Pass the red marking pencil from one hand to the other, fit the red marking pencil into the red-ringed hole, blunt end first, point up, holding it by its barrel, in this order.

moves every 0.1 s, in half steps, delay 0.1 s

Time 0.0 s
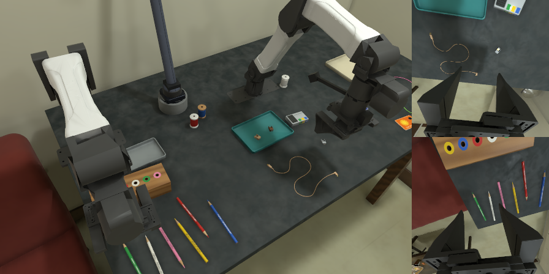C547 R461658334501600500588499548075 L591658406499600501588501548075

hold
R508504509495498497500
R523512523488496492488
R543518542478494487500
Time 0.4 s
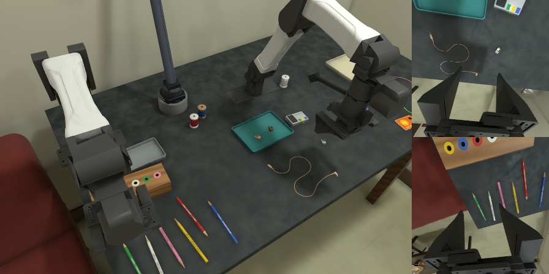C547 R461658334501600500588499548075 L591658406499600501588501548075

R567516561468494483489
R588510569459494478500 L486496494496504504500
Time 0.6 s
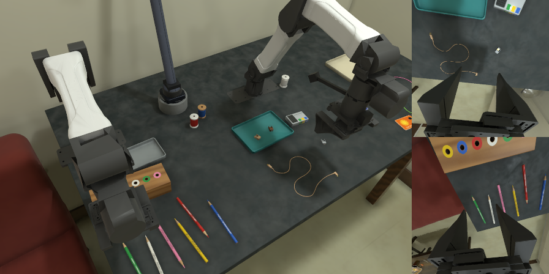C547 R462661339502600499587499550053 L591658406499600501588501548075

R599512570453496475488 L467490484491508511500
R601518568454498472500 L438482469485514519500
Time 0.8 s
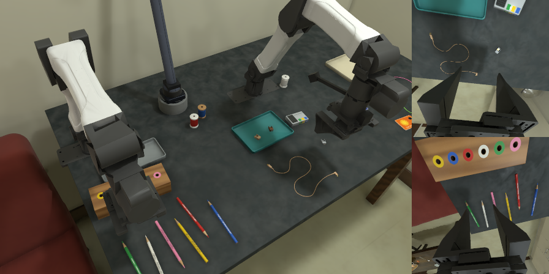C547 R468662346506600492584499554042 L591658406498600500588501548075

R601524566455500470500 L404472452479522524500
R597532555458500471500 L382464442474526528500
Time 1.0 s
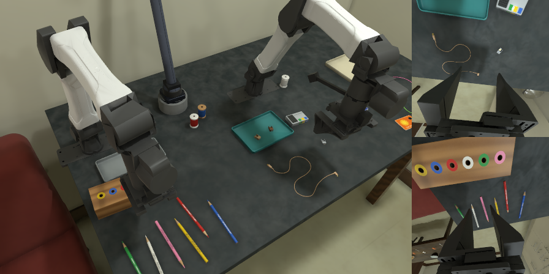C547 R473663352510599486583500556040 L589658405496600499588504547075

R594540542459498469500 L375456440470526532500
R578542522463498474500 L388450447470522529500
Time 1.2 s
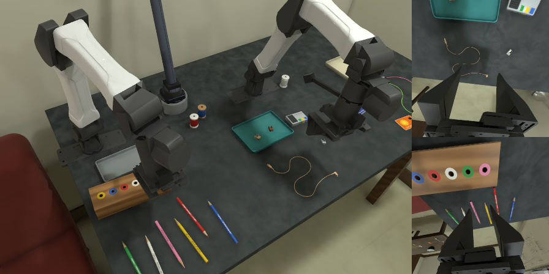C547 R479666359515597479581500559040 L582658401490599497591510541075

R558540502469496477500 L413450457472516525500
R540526488476496482500 L441456467476512518500
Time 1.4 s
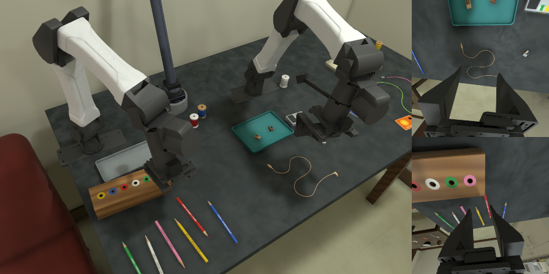C547 R485672364521594472579501561040 L571656397480598491591521535075

hold
hold
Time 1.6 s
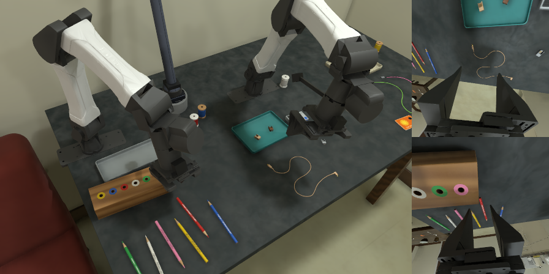C547 R487674364523592469578501562040 L568654395477597489592525530075

hold
hold
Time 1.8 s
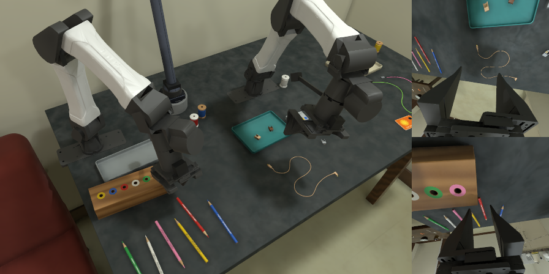C547 R488675363525591467578501562040 L566653394474596488591528529075

hold
hold
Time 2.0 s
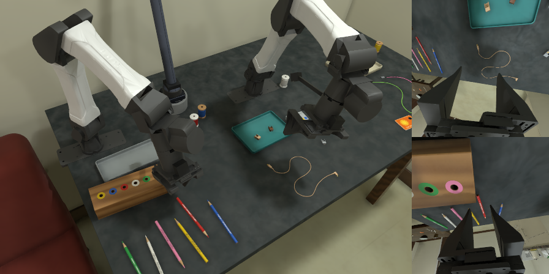C547 R489675362527590466578501562040 L566653394474596488591529529075

hold
R507518483496496496492
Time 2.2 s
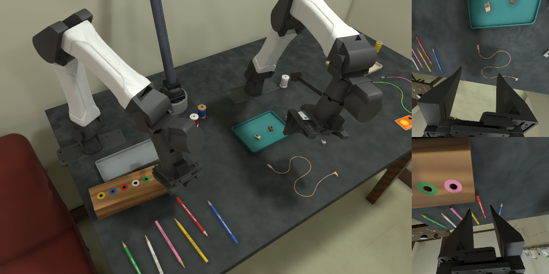C547 R489675362527590466578500562040 L566653394474596488591529529075

R512544471498494494486
R518562463
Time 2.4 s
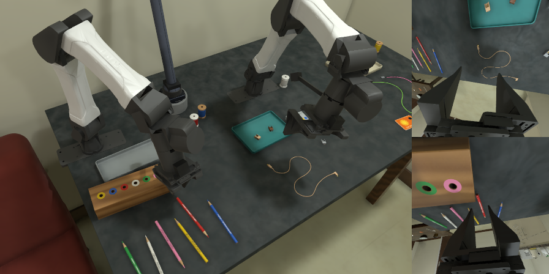C547 R490675361528589465578500562026 L566653394474596488591529529075

R519574459499494496500
R517570468500496497500
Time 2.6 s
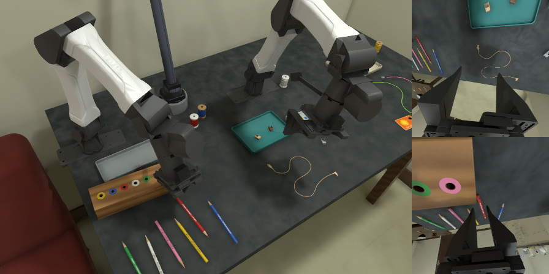C547 R490679359528589465578500563026 L566653394474596488591529529075

R515552478500496497500
R511534488501498499500
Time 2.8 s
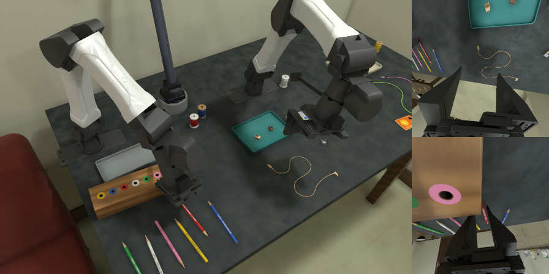C547 R491684357528590465578500563026 L566653394474596488591529529075

R506526495503498500497
R503526495503498500474
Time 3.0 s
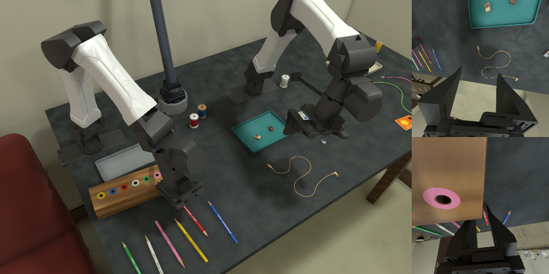C547 R491685357528590465577500563025 L566653394474596488591529529075

R506526498
hold
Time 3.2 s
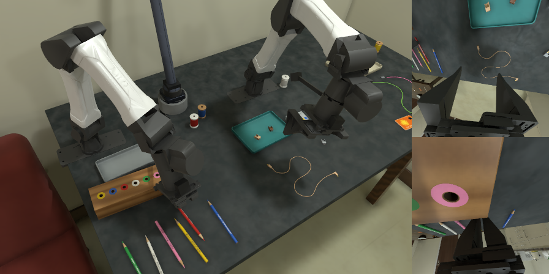C547 R490685355527589464578502563006 L566653394474596488591529529075

hold
hold
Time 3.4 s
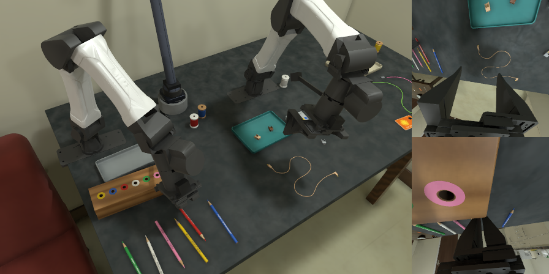C547 R490685355528589464578501563005 L566653394474596488591529529075

hold
hold
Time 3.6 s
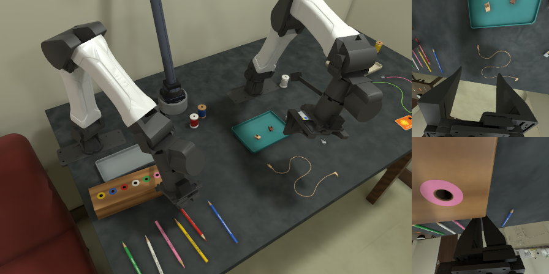C547 R491685355528589464578501563005 L566653394474596488591529529075

hold
hold
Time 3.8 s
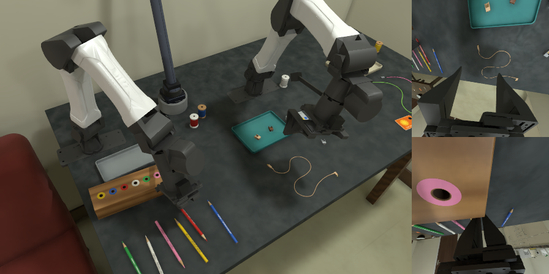C547 R491685355529589464578500563005 L566653394474596487591529529075

R500504506504498502500 L480478486487506506500
R500480506500500500500 L460476476482512513497
R499452508491500492500 L430466460476518521500
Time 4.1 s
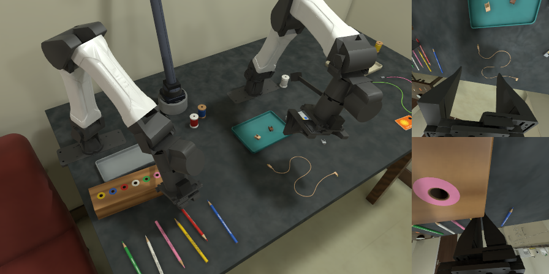C547 R491685355529589464577500563006 L566653394473595487591530529074

R499424511480502483500 L399456443470524527496
R499400517469502471500 L375444429465526533500
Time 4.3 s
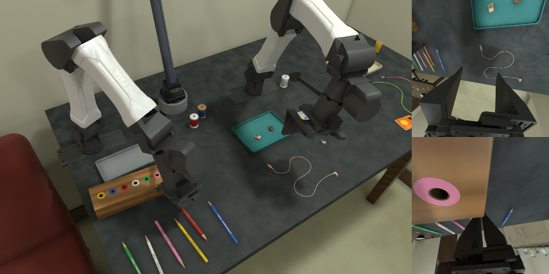C547 R491684355529589464577501563006 L563653393470594486591533526072

R497392524460504464500 L360438418464526538497
R495402528457506461500 L355438415464526540500
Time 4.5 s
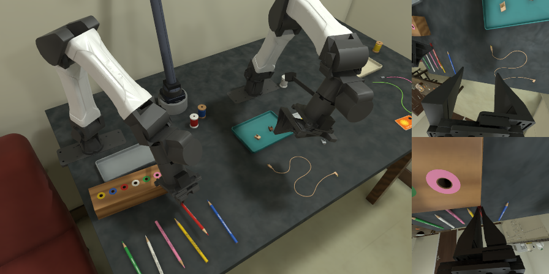C547 R492678356534585459577500564006 L555650390464592483590539518068

R495412531456508459500 L356444414468524542496
R495416534454508458500 L358448412469524543500
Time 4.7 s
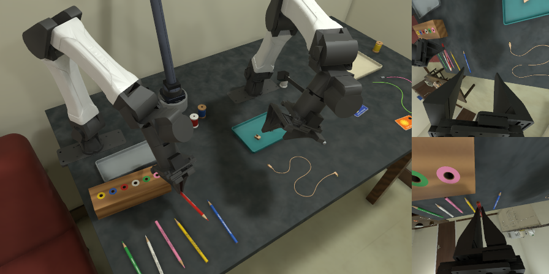C547 R491670359542577452577499564006 L546644385455587477588547507065

R497416532454508458500 L359448414470524545497
R495416528454508458500 L362450420471524542500
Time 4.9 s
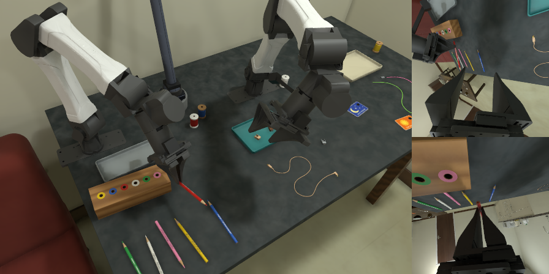C547 R490664363548568445576498565006 L536641379447581475584555498061

R493422519454508460500 L363456427471524542500
R491438514462508467500 L370476441474526540500
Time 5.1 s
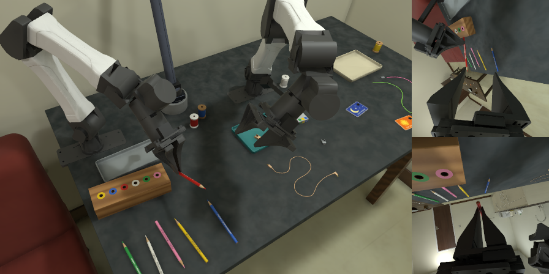C547 R490657368556555438575497566006 L524636372436572472577563486058

R491456508470506476500 L381494453478526538500
R493472501480506483500 L407496468477522531500
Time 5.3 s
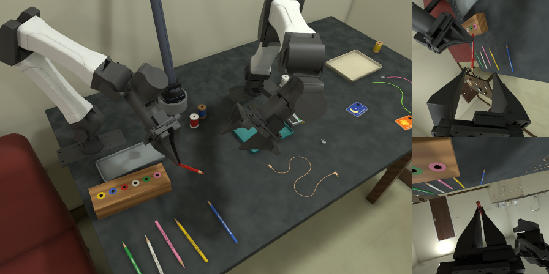C547 R490654369560546435575497566006 L517635370431566472572567480058

L432490480477518526500
L458490489
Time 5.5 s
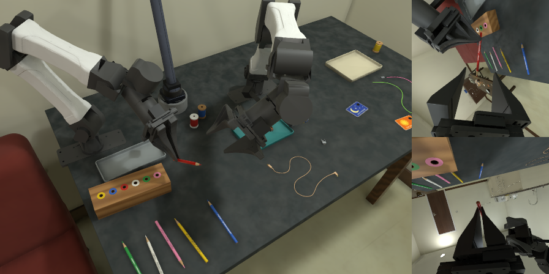C547 R489652370561540432575497566006 L509634368424560473565570472058

hold
L486474494487504509500
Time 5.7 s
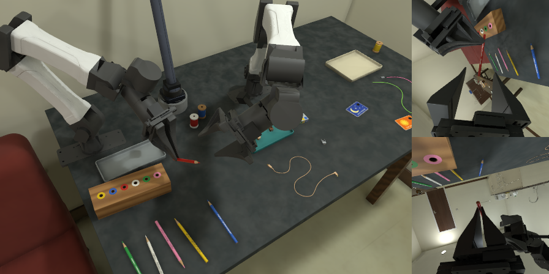C547 R489651370561538431576497565006 L506636367421556475561572468058

hold
hold
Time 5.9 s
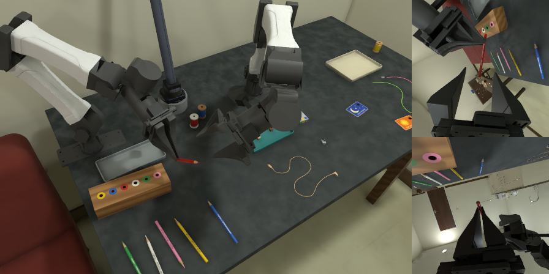C547 R489651370561538430576496565006 L505635366420554474560572466058

hold
hold
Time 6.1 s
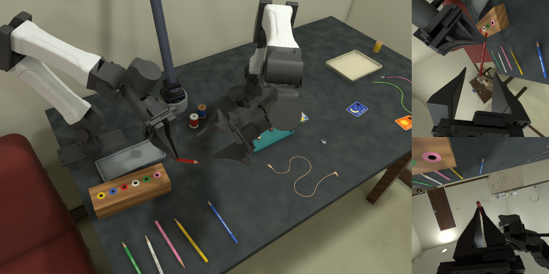C547 R489651370561537430576496564006 L504635365420553473560572465058

hold
L478520485501498501486
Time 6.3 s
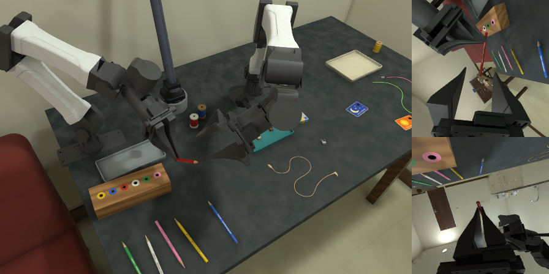C547 R489651370561537430576496564006 L504635365420553473559572465058

L462554467508494501478
L446574457510494499500
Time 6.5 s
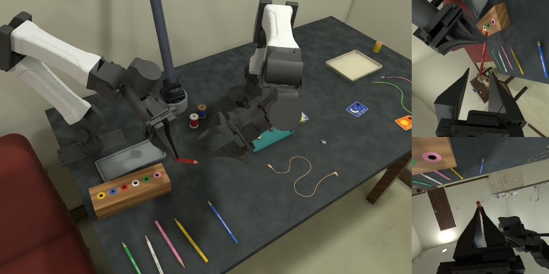C547 R489651370561537430576496564006 L503635365419553473559573465036

L435588454510496499492
L441588464511496498500
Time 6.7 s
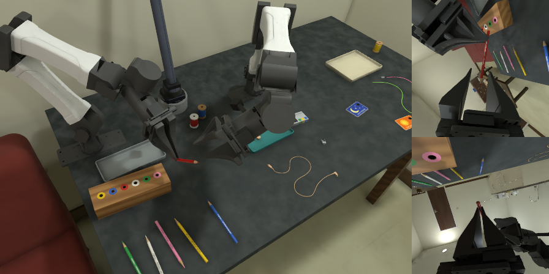C547 R489651370561537430576496564006 L500637363419553473559573466028

L455566476
L473538484503498497500
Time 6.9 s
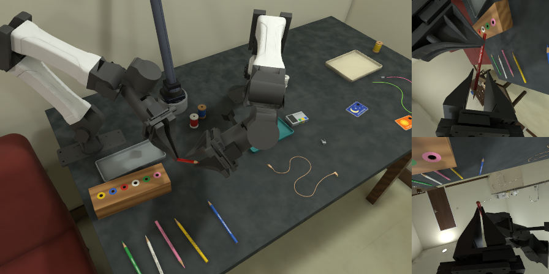C547 R489651370561537430576496564006 L495644361419554476559574468028

hold
hold
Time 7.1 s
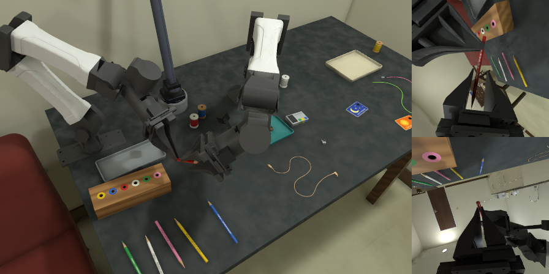C547 R489651370561537430576496564006 L493645361419554476559574469028

hold
L499516487500498500472
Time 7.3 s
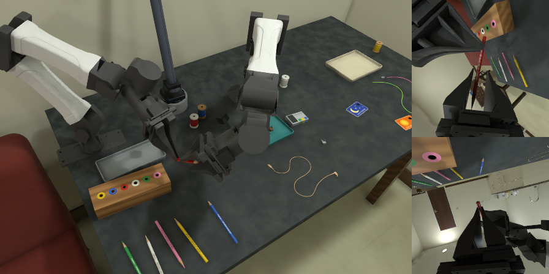C547 R489651370561537430576496564006 L493646361420554476559574469028

hold
hold
